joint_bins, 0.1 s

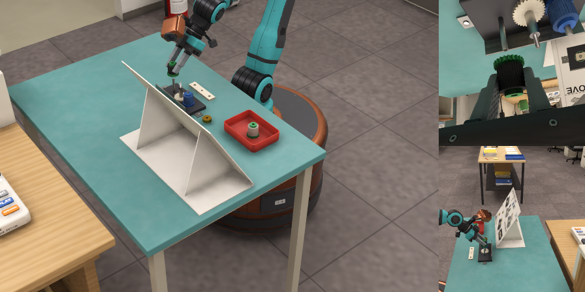R joints 11 -34 137 -16 37 24, 441 -110 915, 60 -29 -74, 43 90 0, 31. Base. Camera 1883 824 2012, -68 -36 -64, -46 89 -1

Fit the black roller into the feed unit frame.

128 128 129 128 127 128 46 128 128 128
